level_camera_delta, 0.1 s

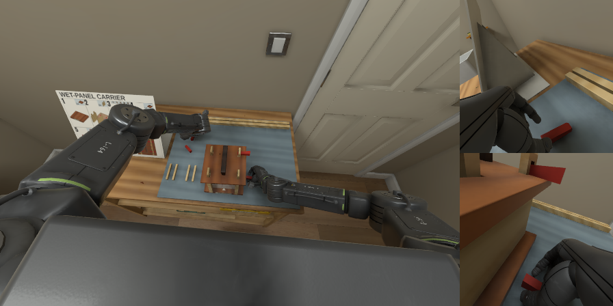R 89 716 285, -42 91 5, 13 0 99, 14, tips 13 21 105, 13 57 105, 5 36 62, -8 34 55, -18 33 50. L -197 683 501, 5 96 26, 98 -1 -18, 14, tips 13 -21 104, 13 -57 105, 6 -36 62, -8 -34 55, -18 -32 49. Base. Head 5 60. Camera 741, 0 87 50, 100 0 0

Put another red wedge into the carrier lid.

R500501500500500500493t499506500i500495500r500500500l500500500 L500500500500500500499t500500500i500500500m500500500r500499499l500500499 B500500500
